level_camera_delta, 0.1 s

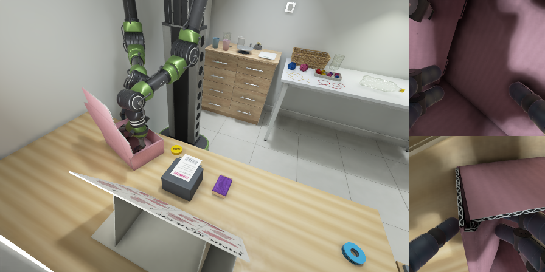R -335 569 730, -11 92 -37, 76 -16 -63, 36, tips 0 -25 144, 12 30 146, -12 25 146. L -297 579 621, -50 85 20, 78 53 -33, 66, tips 0 41 145, 12 -43 146, -12 -41 147. Base. Camera 619, 5 64 77, 100 -7 0

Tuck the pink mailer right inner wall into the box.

R497505502505502505494t500503500i500496500m500498500 L501514504502500503527t500528497i500502500m500500500 B500500500
